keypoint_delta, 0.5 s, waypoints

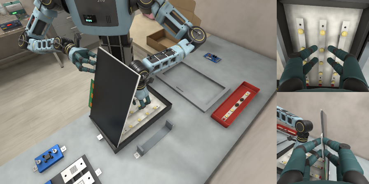R -189 368 450, 76 7 -65, -59 -35 -72, 0, tips 18 -7 130, 19 5 130, -19 7 130, -19 -5 130. L -12 601 429, 0 100 0, 68 0 -73, 24, tips 19 20 131, 19 -21 132, -19 -21 132, -19 20 131. Base. Camera 645, -3 76 64, 100 3 0

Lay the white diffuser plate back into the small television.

R500500499501502500501502500t501521487i501482491m500468475r500529479 L498499502495500502504500498t500500500i500501500m500500500r500500500 B500500500
